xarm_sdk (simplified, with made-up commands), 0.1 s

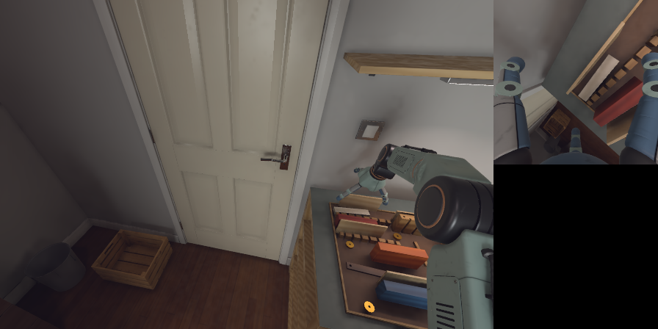R 737 -94 994, 40 3 -92, -91 -8 -40, 142, tips 0 -88 144, 88 51 136, -88 51 136. Base. Camera 55 230 1573, 78 18 -60, 22 -97 0
arm.set_servo_cartesian([737.0, -94.1, 994.3, -156.2, 0.0, -85.1])
arm.set_gripper_position(850)
arm.move_thumb(0.0, -87.5, 144.0)
arm.move_index(87.7, 50.7, 135.8)
arm.move_middle(-87.7, 50.6, 135.9)
base.move(0.0, 0.0, 0.0)

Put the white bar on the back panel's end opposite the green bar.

arm.set_servo_cartesian([741.1, -94.2, 987.3, -156.2, 0.0, -85.1])
arm.move_thumb(0.0, -88.4, 143.5)
arm.move_index(87.5, 50.6, 136.0)
arm.move_middle(-87.5, 50.5, 136.1)
base.move(0.0, -0.4, 0.0)
